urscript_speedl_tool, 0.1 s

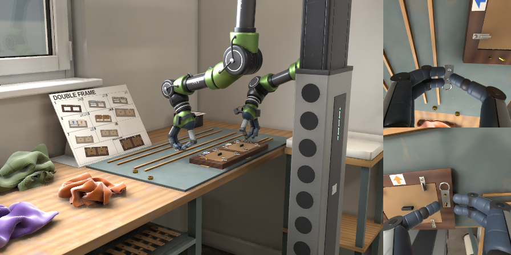R 250 465 1964, -4 100 -6, 58 7 81, 21, tips 0 -20 129, 12 18 130, -12 19 130. L -40 448 1712, -12 99 -2, 76 8 -65, 6, tips 0 12 129, 12 -11 130, -12 -11 131. Base. Camera 508, 0 21 98, 100 0 0

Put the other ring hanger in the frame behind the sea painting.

speedl(in_tool([0.000, 0.000, 0.000, 0.00, 0.00, 0.00]), a=5) # right
rq_move(211) # right
set_thumb([0.000, 0.000, 0.000]) # right
set_index([0.000, 0.000, 0.000]) # right
set_middle([0.000, 0.000, 0.000]) # right
speedl(in_tool([0.075, 0.061, 0.007, -0.22, 0.13, 1.82]), a=5) # left
rq_move(255) # left
set_thumb([0.000, 0.000, 0.000]) # left
set_index([0.000, 0.000, 0.000]) # left
set_middle([0.000, 0.000, 0.000]) # left
set_base([0.000, 0.000, 0.00])
